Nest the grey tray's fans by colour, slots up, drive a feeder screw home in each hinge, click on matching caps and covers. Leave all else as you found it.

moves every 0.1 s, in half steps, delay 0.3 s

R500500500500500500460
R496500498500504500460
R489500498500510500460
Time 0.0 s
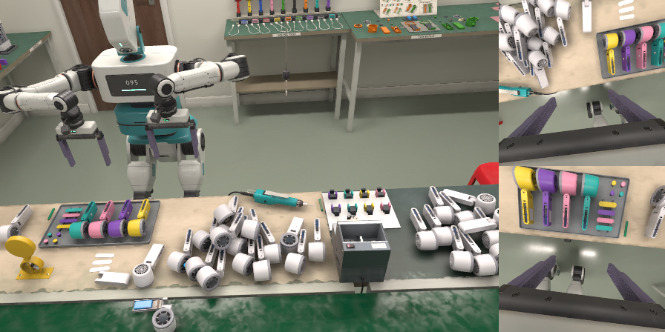C537 R338710542500600500400500505128e271654572 L426692523500600500400500505128e481636574

R475498495500520500500
R462498494500532500500
R453498491500542500460
R446498489500548500460
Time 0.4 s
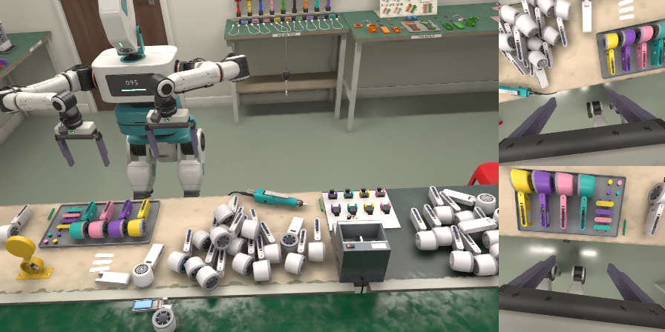C537 R336709541500600500401500513107e269654573 L426692523500600500400500505128e481636574

R440496488500550500460
R442496489500550500460
R442498489500550500479
R442498489501550502500
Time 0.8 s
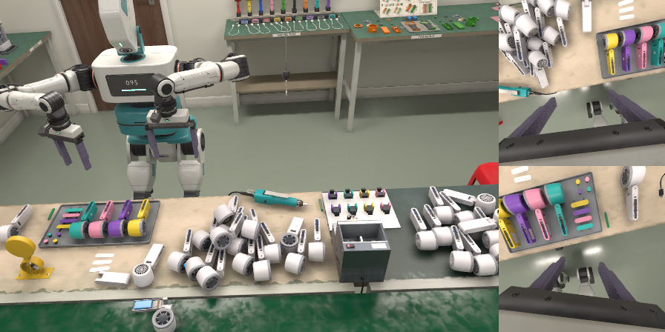C537 R324709539500600500411500546061e262654579 L426692523500600500400500505128e481636574

R442498489501550502500
R443498488498550501500
R440498488498550501500
R440496488500550500500e481494525
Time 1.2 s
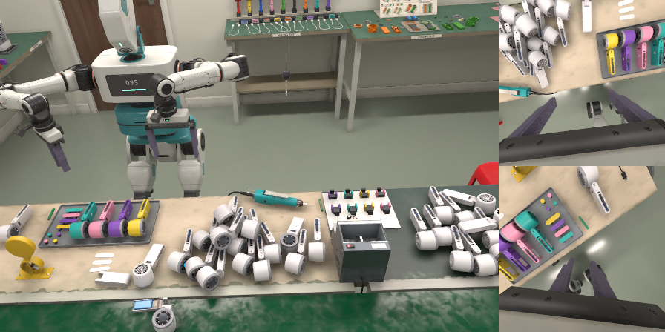C537 R311708536500600501434500576040e256655585 L426692523500600500400500505128e481636574

R442496489500550500500
R442498489500550500500
R444498490501548502500
R450498491501544502500
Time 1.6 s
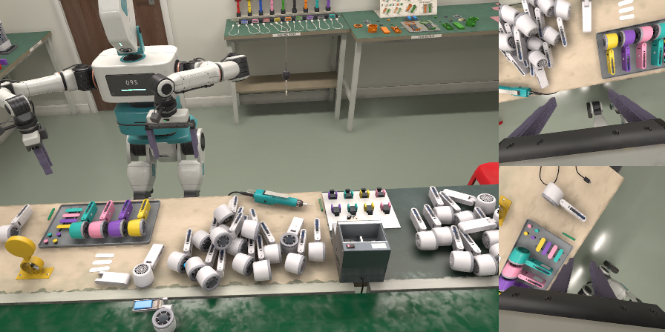C537 R299707534501600500468500595040e252654591 L426692523500600500400500505128e481636574

R461498493498534501500
R475498495498522501500
R486498497500512500500
hold
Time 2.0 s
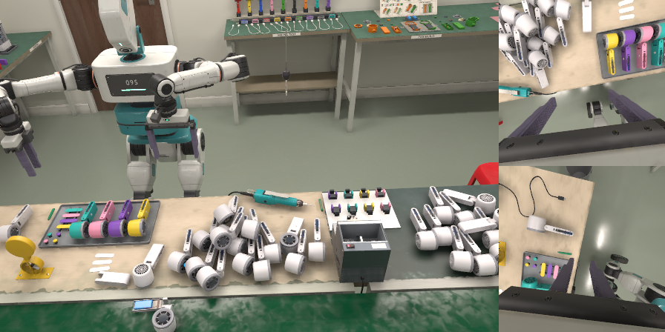C537 R289707532500600500497500600040e250655593 L426692523500600500400500505128e481636574

hold
hold
B500500502
B500500509
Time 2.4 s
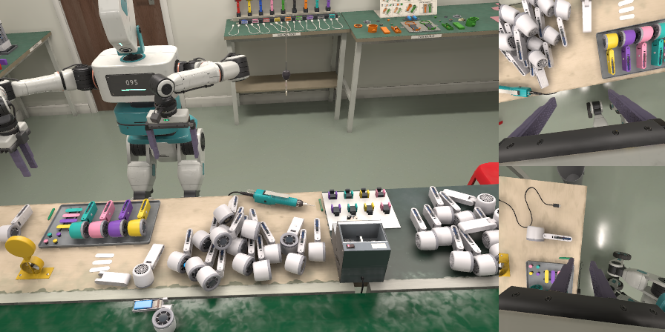C537 R286707532500600500505500600040e249655595 L426692523500600500400500505128e481636574

B500500519
R502500499 B500500528
L503500501 B500500536
R502500499 B500500545
R502500499 B500500552
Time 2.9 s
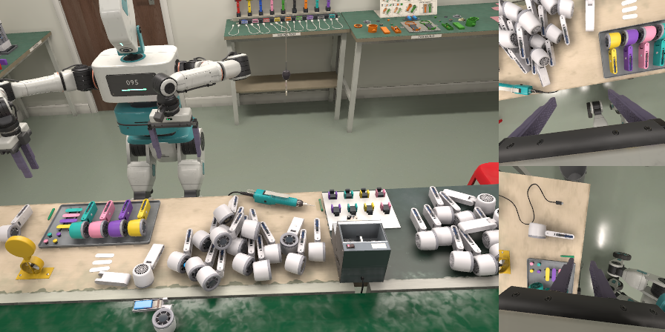C537 R289707529500600500502500600040e250655591 L429692525500600500400500502128e483636576

B500500559
L501500502 B500500565
R502500499 B500500571
B500500575
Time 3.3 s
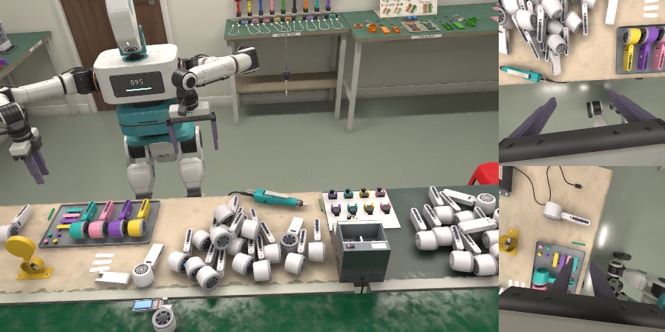C537 R305707519500600500489500599040e259655575 L445692533500600500401500489128e491636591

B500500578
B500500579
B500500581
B500500581
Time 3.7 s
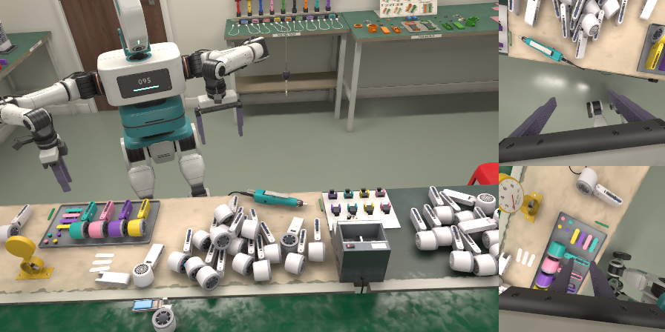C537 R334707507500600500468500595040e276655552 L467692550500600500405500468128e500636617

B500500580
B500500578
B500500575
B500500571
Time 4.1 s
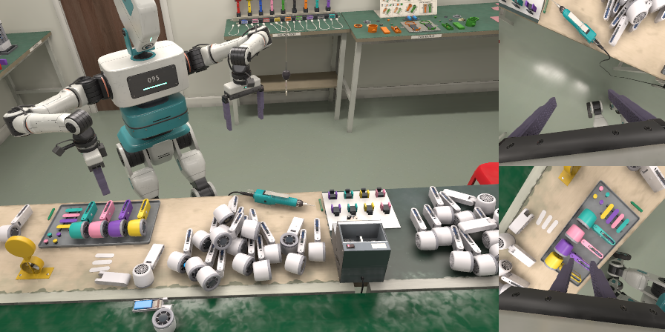C537 R373707501500600500444499583040e309655526 L489692579500600500417500444128e503636656

B500500565
L500500500 B500500559
B500500553
B500500545
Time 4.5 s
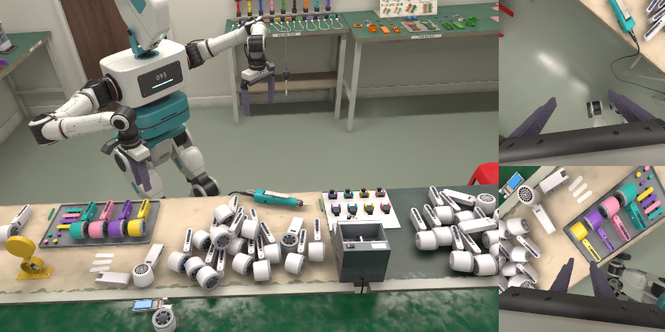C537 R402707503500600500428499570040e330655517 L500692603500600500430500428128e499636677

R497500499 B500500537
L499500498 B500500528
B500500520
L501500497 B500500510
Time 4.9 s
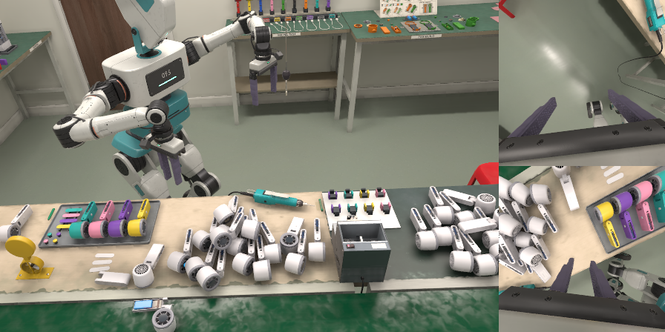C537 R425707510500600500418500557040e351655511 L505692624500600500443500418128e492636697

R499500498 L501500497 B500500505
B500500507
B499500515
B499500524
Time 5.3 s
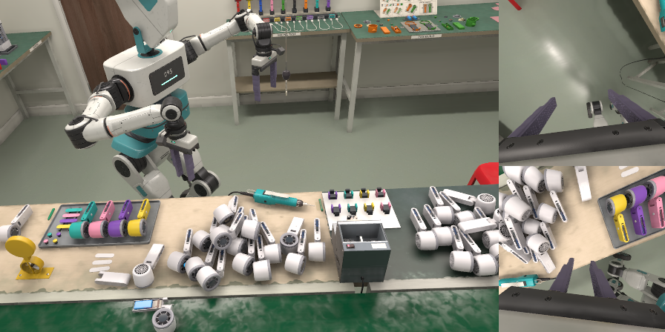C537 R433707513500600500414500552040e360655510 L506692632500600500448500414128e488636704

R501500502 L499500503 B498500532
B498500540
R501500502 B498500547
L501500502 B498500554
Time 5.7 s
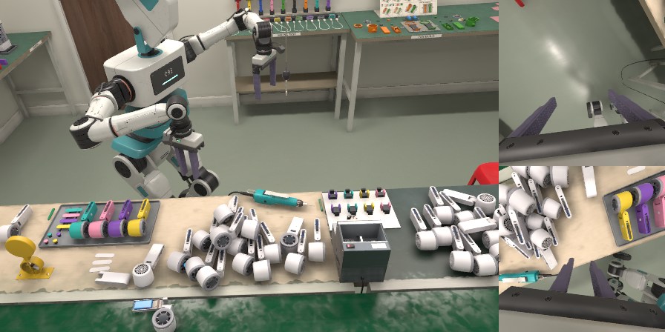C537 R439707516500600500412500547040e368655509 L507692639500600500453500412128e484636712

L501500502 B497500560
B497500565
B497500570
R501500502 B497499574
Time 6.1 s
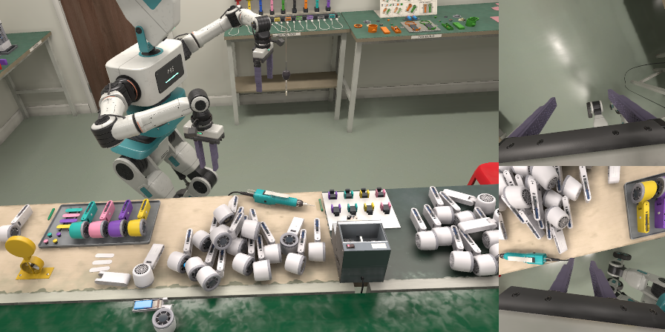C537 R455707526500600500406500535040e383655510 L506692656500600500465500406128e475636724

B496499578
L498500501 B496500580
B496500582
B496500582
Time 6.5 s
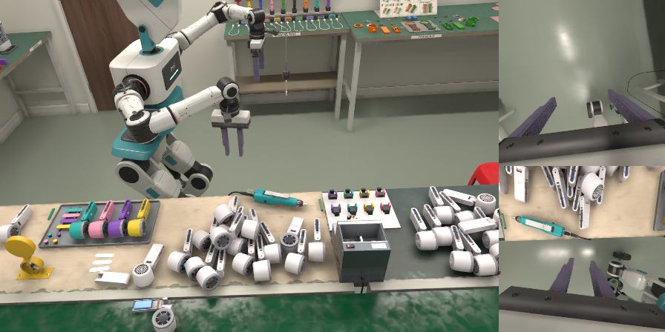C537 R477707546500600500401500515040e410655515 L499692684500600500485500401128e455636744

B496500582
B497500581
B497499580
B496499578
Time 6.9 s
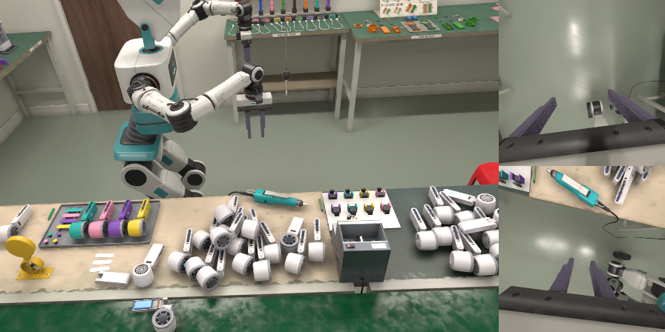C537 R498707579499600500401499487040e446655533 L482692718500600500513500401128e419636764

B496500574
B497500570
B497500565
R502500499 L502500499 B497500560
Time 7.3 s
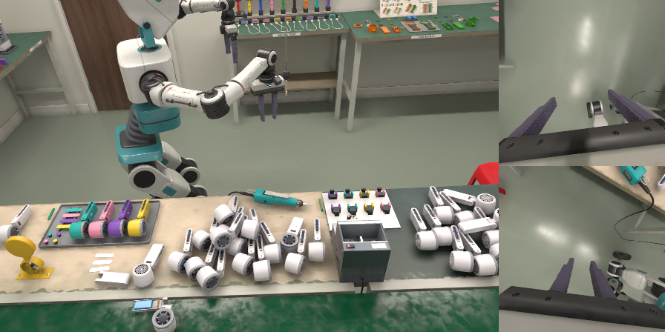C537 R509707610499600500407499464040e469655553 L460692741500600500536500407128e388636772

B498500553
B498500547
B498500540
R499500498 B498500532
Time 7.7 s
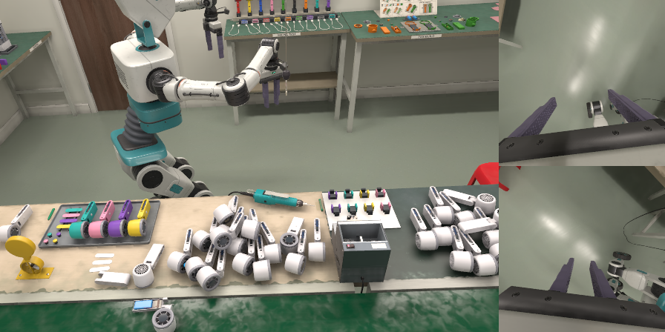C537 R512707638500600500415500447040e484655573 L439692756500600500553500415128e364636773

R501500497 L502500499 B499500524
B500500515
R501500497 B500500507
L502500499 B497500499
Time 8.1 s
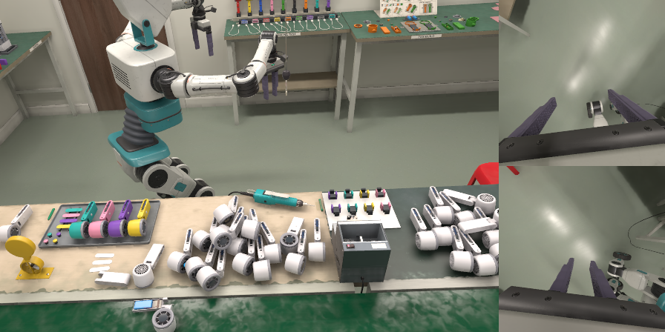C537 R512707652500600500421500438040e489655583 L426692763500600500562500421128e352636771

B489500490
B480500481
B470500473
R501500497 B461501465
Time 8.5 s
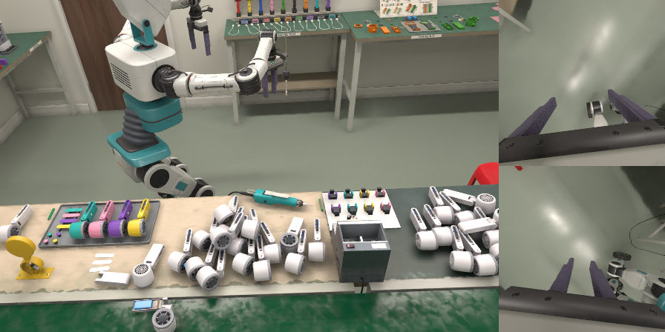C537 R511707654500600500423500436040e488655583 L423692763500600500564500423128e349636770

B454502458
L501498497 B447503451
B441503446
R498498497 B437503442
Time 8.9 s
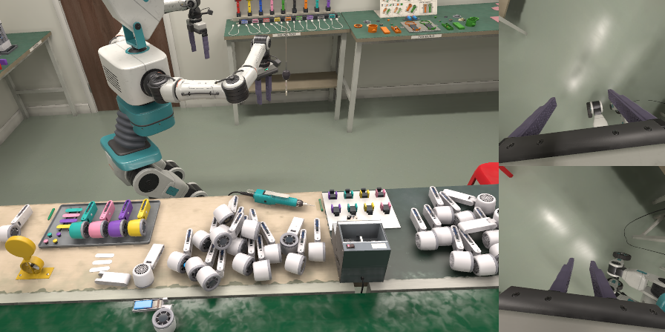C537 R502707637500600500418500442040e475655568 L423692752500600500558500418128e349636764

B434504439
B432504436
B431504436
B432504437
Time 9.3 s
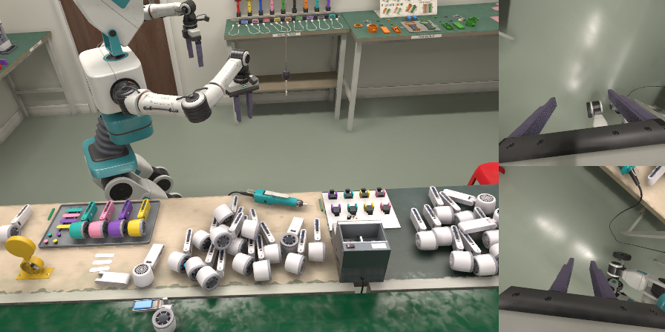C537 R475707595500600500409500458040e430655529 L418692723500600500542500409128e348636747

B434504439
B438504442
B443503446
B449502452
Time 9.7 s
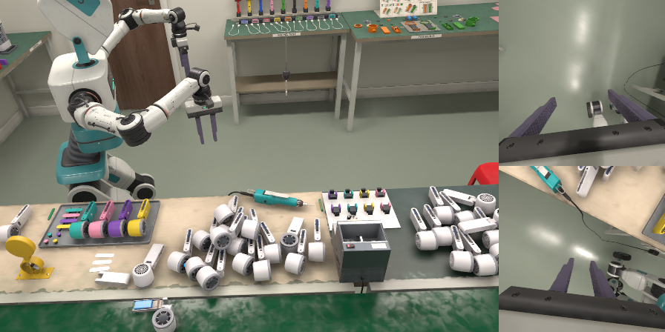C537 R438707558500600500403500476040e382655502 L407692695500600500524500403128e343636732

R501502502 B455502459
B463501466
R502500503 B472501473
L502502503 B481500482
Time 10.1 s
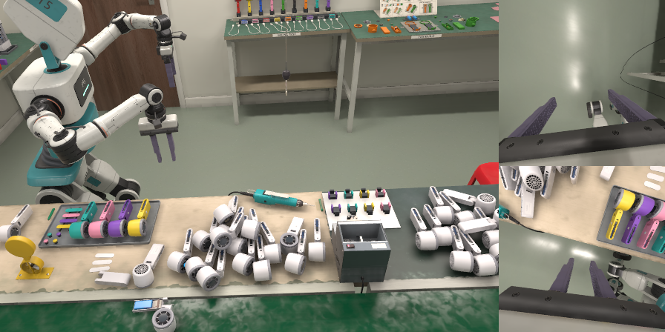C537 R404707534500600500400500492040e342655488 L395692674500600500508500400128e338636721

R504500502 B490500491
hold
hold
hold
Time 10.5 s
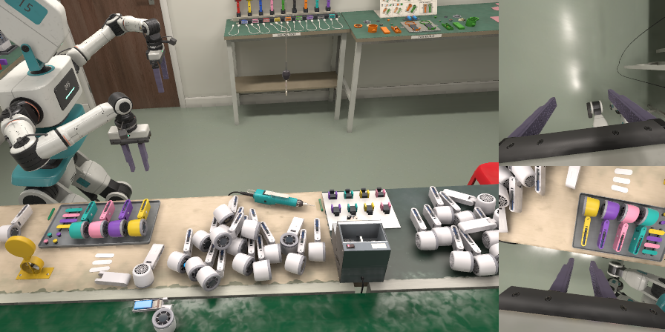C537 R387707525500600500400500499040e326655485 L388692666500600500501500400128e335636718

hold
hold
L501500497
L499500491496498501500
